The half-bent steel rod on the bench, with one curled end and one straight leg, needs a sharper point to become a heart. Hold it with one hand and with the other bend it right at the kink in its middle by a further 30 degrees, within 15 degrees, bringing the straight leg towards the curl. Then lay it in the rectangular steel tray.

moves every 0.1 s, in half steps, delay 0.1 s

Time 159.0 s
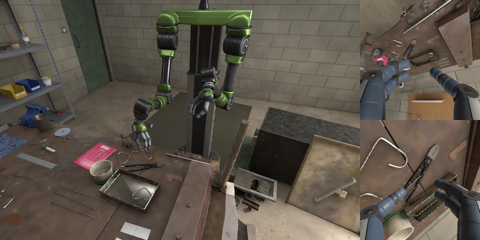C533 R448675439518588456581462456051t500466646i512534646m488533646e471643537 L519627452450577461553492415036t500527646i512474647m488474647e577650531

R520498533553412546500
R516490526549424542500
R512484519544438536500
R509488513531458525500
hold
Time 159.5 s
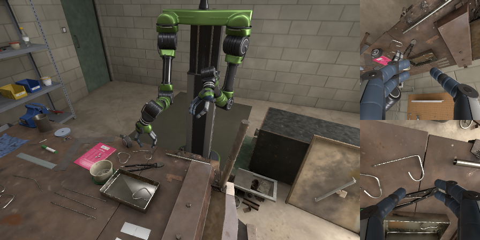C533 R451674445504600494600496500051t500466646i512534646m488533646e475641532 L519626452450577461553492416036t500527646i512474647m488474647e577650531

R503496506508490506500
hold
R500500503
hold
hold
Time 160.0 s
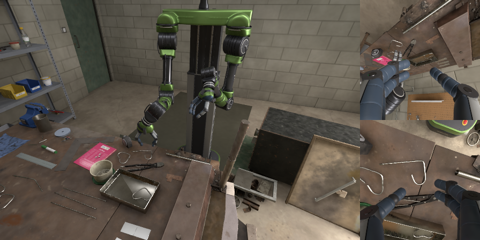C533 R451674446500600500600500507051t500466646i512534646m488533646e475641531 L519627452450577461553492416036t500527646i512474647m488474647e577650531

hold
R500500503 L498500504
hold
hold
R500500503
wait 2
Rt500498501i500502501m500502501
Rt500488503i500511503m500512503
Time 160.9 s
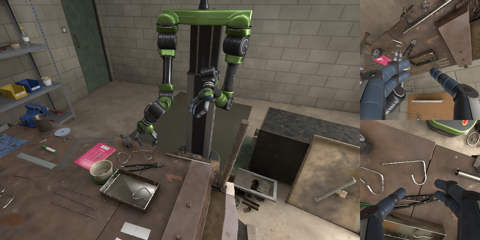C533 R451674446500600500600500507052t500465646i512534647m488534647e475641531 L519626452450577461553492416036t500527646i512474647m488474647e577650531

Rt500474503i500526503m500526503
Rt500466500i500530501m500530501
Ri500529497m500529497
Rt500483496
hold
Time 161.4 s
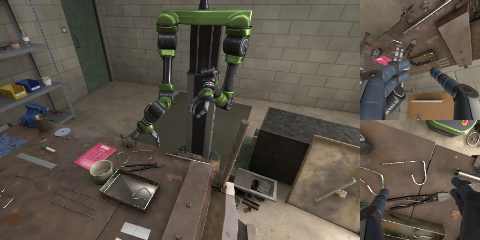C533 R451674446500600500600500507124t500429647i512570648m488570648e475641531 L519626452450577461553492416036t500527646i512474647m488474647e577650531

hold
hold
R500508503t500508500i500492500m500492500
R500518503t500512500i500488500m500488500
R499526501t500512500i500489500m500489500
R499528501t500511500i500489500m500489500
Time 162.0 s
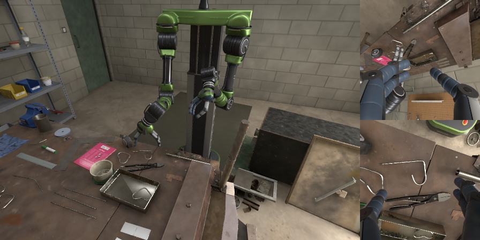C533 R451675446500600500600500506112t500435646i512564647m488564647e475641532 L519626452450577461553492416036t500527646i512474647m488474647e577650531

R499528501t500511500i500489500m500489500
R500528503t500511500i500489500m500489500
R499526501t500511500i500489500m500489500
R499526501t500511497i500489497m500489497
R499524501t500511493i500489493m500489493
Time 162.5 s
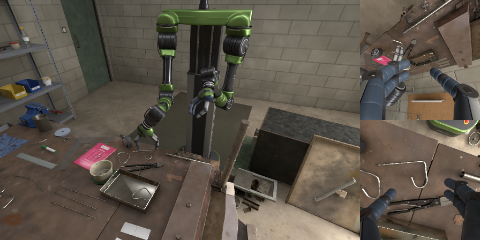C533 R450680445500600500600500507080t500451646i512548647m488548647e475641532 L519626452450577461553492416036t500527646i512474647m488474647e577650531

R500524503t500512487i500488487m500488487
R500522503t500506496i500498500m500498500
R500522503t500509498i500494499m500494499
R499522501t500503496i500498496m500498496
R499520501t500506497i500493496m500493496
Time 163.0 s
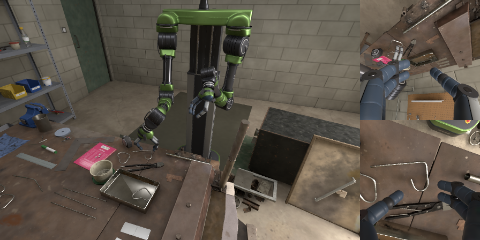C533 R450684445500600500600500507057t500464638i512538641m488538641e475641533 L519626452450577461553492416036t500527646i512474647m488474647e577650531

R499520501t500510495i500492496m500491496
R501518501t500498499i500502500m500502500
R501516501t500501499i500499499m500499499
R501514501t500494498i500503496m500504496
R500514503t500499499i500501499m500501499
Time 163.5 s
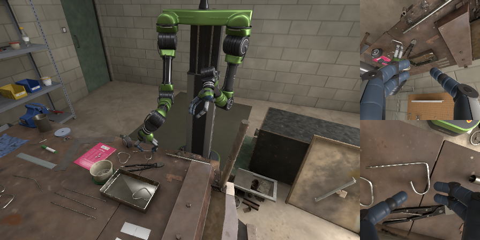C533 R450688445500600500600500506045t500469633i512531636m488531636e475642533 L519626452450577461553492416036t500527646i512474647m488474647e577650531

R500514503t500505497i500497499m500498499
R500512503t500499500i500501500m500501500
R500510503t500501499i500499499m500498499
R500508503t500495500i500503498m500502498
hold
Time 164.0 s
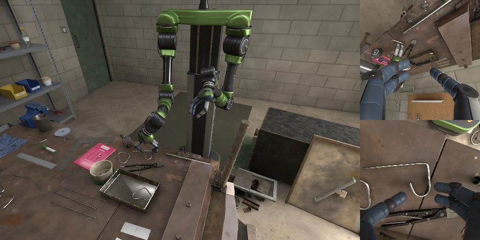C533 R450691445500600500600500507045t500469631i512531634m488531634e475642534 L519626452450577461553492416036t500527646i512474647m488474647e577650531

Ri500502499
hold
hold
R501516501
R503530500
R503538500
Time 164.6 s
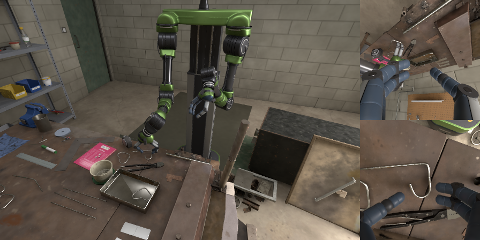C533 R450692445500600500600500506050t500466631i512533632m488533632e475642534 L519626452450577461553492416036t500527646i512474647m488474647e577650531

R503536500
R501528501
R501520501
hold
R500506503
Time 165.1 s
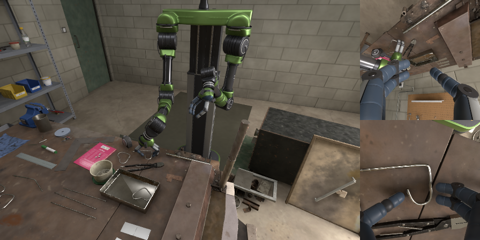C533 R450698445500600500600500506050t500466631i512533632m488533632e475642534 L519626452450577461553492416036t500527646i512474647m488474647e577650531

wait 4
R500502503
R501502501499500499500
hold
R501504501t500499501
hold
Rt500499501
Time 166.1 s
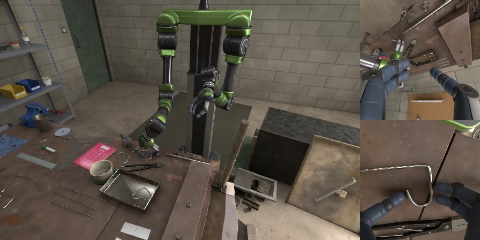C533 R450699445500600500600500506050t500466631i512533632m488533632e475642534 L519626452450577461553492416036t500527646i512474647m488474647e577650531

hold
R500504503
Rt500498501
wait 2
Rt500504499i500495498m500495498
R500502503
Rt500505499m500496499
Rt500506500i500495500m500495500
Rt500505500i500495500m500495500
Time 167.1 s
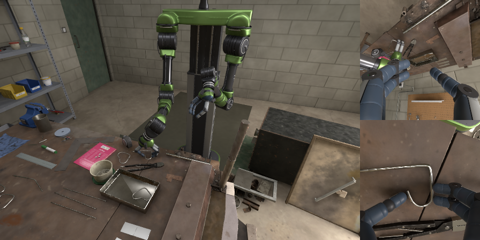C533 R450699445500600500600500506040t500471630i512528630m488528631e475642534 L519626452450577461553492416036t500527646i512474647m488474647e577650531

Rt500505500i500495500m500495500
Rt500501500i500501500m500498500
R501502501t500504498i500498499m500498499
hold
Ri500497499m500497498
Rt500503499
Rt500504499i500496499m500496499
R501504501t500505499
Rt500505498m500495498
R500502503t500506498i500495499
hold
Rt500507497i500494498m500494497
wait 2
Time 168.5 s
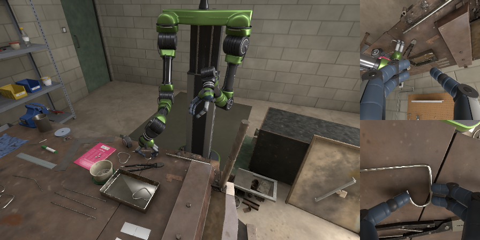C533 R450699445500600500600500507033t500475628i512526630m488525631e475642534 L519626452450577461553492416036t500527646i512474647m488474647e577650531

R500504503t500509496i500493497m500493497
hold
R501502501
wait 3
R500504503
hold
hold
R500500503
hold
R500498503
hold
R501496501
R501494501
R501492501
R501492501
